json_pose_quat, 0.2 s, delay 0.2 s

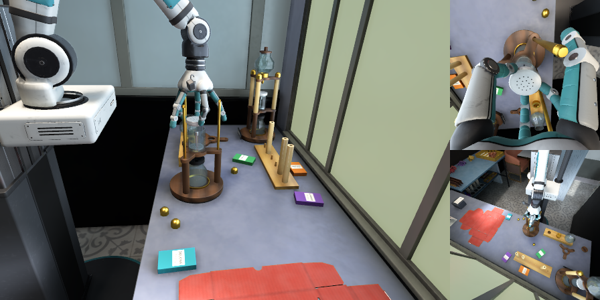R 425 47 261, -2 -7 -100, -39 92 -6, 55, tips 0 -34 146, 89 -29 145, 21 29 146, -22 29 146, -89 -29 145. Base. Camera 348 -737 531, 20 88 -43, 98 -20 4
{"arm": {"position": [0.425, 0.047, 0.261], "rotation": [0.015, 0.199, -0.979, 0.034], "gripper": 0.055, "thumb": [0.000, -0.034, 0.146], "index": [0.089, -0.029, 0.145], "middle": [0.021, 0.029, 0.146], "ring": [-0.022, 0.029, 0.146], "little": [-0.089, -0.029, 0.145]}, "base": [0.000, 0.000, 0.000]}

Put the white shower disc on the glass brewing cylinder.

{"arm": {"position": [0.425, 0.048, 0.255], "rotation": [0.013, 0.199, -0.979, 0.034], "gripper": 0.040, "thumb": [0.000, -0.024, 0.143], "middle": [0.015, 0.021, 0.143], "ring": [-0.015, 0.022, 0.143], "little": [-0.090, -0.029, 0.145]}}
